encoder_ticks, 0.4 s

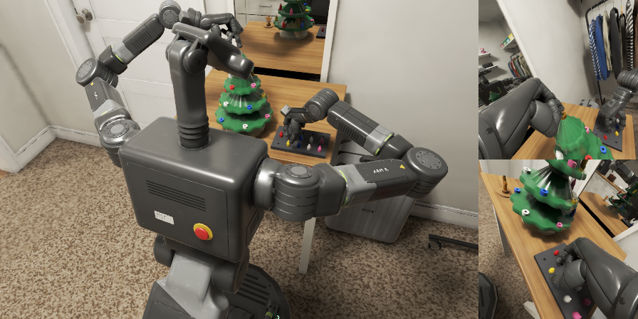R joints 80 51 -71 120 73 -63 32, 449 -93 855, -12 13 -98, 76 65 -1, 14, tips 15 27 124, 15 67 125, 6 43 74, -10 40 66, -22 39 59. L joints 104 55 -64 104 108 -51 15, 510 103 1132, 9 -57 -81, -69 56 -47, 0, tips 21 -44 80, 17 -46 124, 6 -44 74, -10 -40 66, -22 -39 60. Torso joints 189. Base. Camera -377 -325 1596, 63 33 -70, 40 -91 -7
2963,2626,1239,3418,2880,1334,2407,14,15,27,124,15,67,125,6,43,74,-10,40,66,-22,39,59,3230,2671,1326,3233,3278,1472,2222,0,21,-44,80,17,-46,124,6,-44,74,-10,-40,66,-22,-39,60,189,0,0,2048

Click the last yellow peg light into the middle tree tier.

2952,2627,1235,3417,2863,1346,2406,10,15,32,124,15,64,125,6,44,74,-10,40,66,-22,39,59,3227,2671,1325,3232,3278,1474,2219,0,21,-44,80,18,-48,125,6,-43,74,-10,-40,67,-22,-39,60,189,0,0,2048
